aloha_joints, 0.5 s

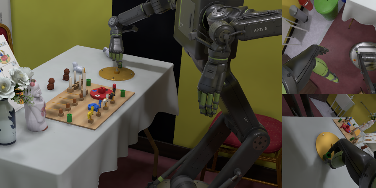R joints -8 72 -16 51 124 -83 -130, 230 -580 765, -1 3 -100, 15 99 3, 7, tips 14 31 124, 16 60 125, 6 45 63, -10 43 56, -22 42 51. L joints 65 132 -69 136 101 -78 41, 141 429 1030, -47 -32 -83, -68 -47 56, 96, tips 15 12 123, 21 -106 124, 4 -106 125, -13 -107 122, -28 -104 102. Torso joints 450. Base. Camera 726 1685 1635, -24 -88 -41, -97 24 6
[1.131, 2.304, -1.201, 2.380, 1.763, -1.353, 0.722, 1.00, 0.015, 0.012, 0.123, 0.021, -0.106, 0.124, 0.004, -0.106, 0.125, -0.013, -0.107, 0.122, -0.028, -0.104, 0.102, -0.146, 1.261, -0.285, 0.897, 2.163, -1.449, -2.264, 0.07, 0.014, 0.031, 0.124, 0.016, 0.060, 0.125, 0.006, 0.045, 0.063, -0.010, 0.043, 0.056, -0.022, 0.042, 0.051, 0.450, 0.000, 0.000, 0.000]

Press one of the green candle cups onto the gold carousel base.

[1.131, 2.304, -1.202, 2.380, 1.762, -1.353, 0.722, 1.00, 0.015, 0.012, 0.123, 0.021, -0.106, 0.124, 0.004, -0.106, 0.125, -0.013, -0.107, 0.122, -0.028, -0.104, 0.102, -0.149, 1.264, -0.283, 0.900, 2.165, -1.448, -2.263, 0.30, 0.015, 0.016, 0.124, 0.015, 0.077, 0.125, 0.006, 0.044, 0.067, -0.010, 0.040, 0.060, -0.022, 0.040, 0.054, 0.450, 0.000, 0.000, 0.000]
